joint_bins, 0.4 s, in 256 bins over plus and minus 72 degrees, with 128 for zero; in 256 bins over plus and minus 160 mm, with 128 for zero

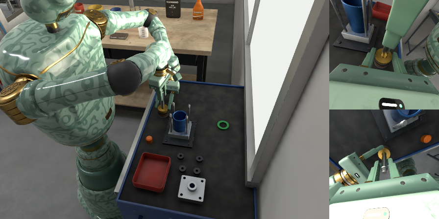R joints 110 -7 -109 90 -97 83 -100, 361 97 114, 0 0 -100, -21 -98 0, 24. L joints 70 60 -99 114 144 -33 106, 361 99 45, -1 -88 -47, -100 0 1, 46. Torso joints 417. Base. Camera 575 -636 795, -19 68 -71, 97 22 -5

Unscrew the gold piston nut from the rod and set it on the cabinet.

129 127 127 127 131 127 64 17 128 128 128 128 128 128 128 83 128 128 128 128
